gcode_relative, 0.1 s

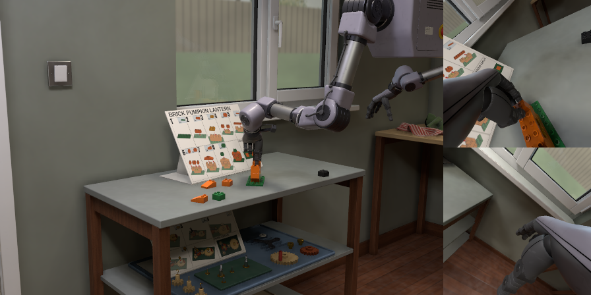R 365 -427 197, 0 0 -100, 100 0 0, 96, tips 15 -12 123, 26 105 124, 5 106 125, -16 106 122, -40 102 103. L 441 284 70, 1 -1 -100, -66 75 -1, 9, tips 15 -35 124, 22 -59 126, 5 -59 125, -12 -43 56, -28 -40 51. Base. Camera -910 1601 477, 75 -63 -18, -64 -77 0

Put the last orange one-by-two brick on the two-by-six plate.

T2 G91 G1 X0.6 Y0.1 Z1.0 A0.0 B0.0 C0.0 S0.0
